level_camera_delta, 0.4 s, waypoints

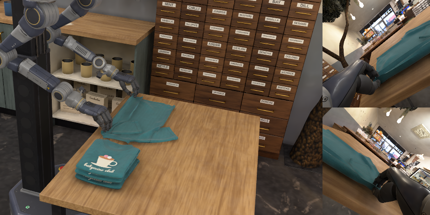R -166 817 1417, 42 90 -12, 87 -44 -23, 1, tips 16 44 122, 22 60 125, 4 60 125, -13 55 122, -27 57 110. L -73 817 1770, 42 90 -11, -87 44 23, 0, tips 16 -45 122, 21 -59 126, 4 -56 125, -13 -53 122, -28 -55 110. Base. Camera 1642, 4 44 90, 100 -9 0

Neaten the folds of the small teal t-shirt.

R500500500500500500515t499488502i500502500m500502500r500506500l500506500 L500500500501500501516t499514502i500497500m500495500r500492500l499492500 B500499500
